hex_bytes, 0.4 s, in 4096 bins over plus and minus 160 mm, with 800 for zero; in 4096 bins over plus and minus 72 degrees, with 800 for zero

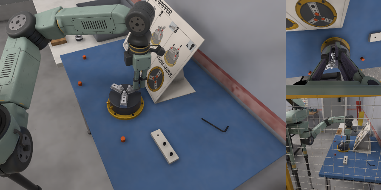R 2 498 495, 0 100 1, 30 1 -95, 9. Camera 601, 3 75 66, 100 -4 0

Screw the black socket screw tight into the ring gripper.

80080D7F57F97F7892CD1
